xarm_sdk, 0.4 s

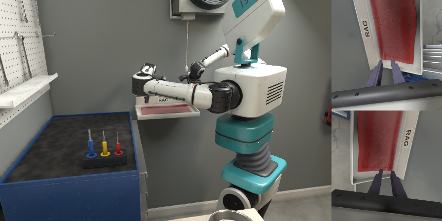R 512 -175 89, 50 -35 -79, 65 -46 61, 26. L 668 43 89, 50 -34 -80, -65 47 -60, 26. Base. Camera -375 964 477, 65 -69 -32, -72 -69 1
right.set_servo_cartesian([512.1, -175.3, 88.8, 142.6, -0.3, 54.8])
right.set_gripper_position(175)
left.set_servo_cartesian([667.6, 43.1, 89.0, -142.9, 0.6, -125.3])
left.set_gripper_position(175)
base.move(0.0, 0.0, 0.0)

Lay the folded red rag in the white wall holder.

right.set_servo_cartesian([455.2, -135.3, 135.3, 140.8, -0.1, 54.7])
left.set_servo_cartesian([609.4, 83.1, 137.0, -140.5, 0.2, -125.2])
